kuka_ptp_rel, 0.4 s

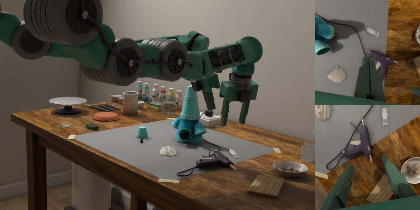R joints -7 52 22 22 157 108 81, 687 -101 158, 9 21 -97, 95 -31 2, 58. L joints -16 57 14 25 153 92 156, 726 28 166, 31 -10 -95, -22 -98 3, 0. Torso joints 362. Camera -469 -1081 529, 63 74 -21, 77 -64 3

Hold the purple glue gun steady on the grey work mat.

R: PTP_REL {A1 0.00, A2 -0.13, A3 0.25, A4 -0.09, A5 -0.02, A6 0.04, A7 -0.02}
L: PTP_REL {A1 0.00, A2 0.01, A3 -0.17, A4 0.18, A5 -0.01, A6 0.03, A7 -0.01}
L: GRIP(0.2)
SET_torso({t1 -25.0})
